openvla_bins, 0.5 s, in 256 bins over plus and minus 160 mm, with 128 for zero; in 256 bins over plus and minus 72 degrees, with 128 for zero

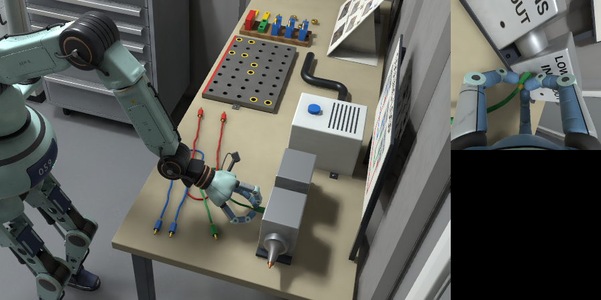R 85 150 1289, 84 49 21, 6 30 -95, 16, tips 0 -21 133, 5 3 126, -18 9 133. Base. Camera 1053, 4 -72 -69

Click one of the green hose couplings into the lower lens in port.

120 130 133 127 137 128 13 128 137 127 133 130 133 135 126 128 128 128 128
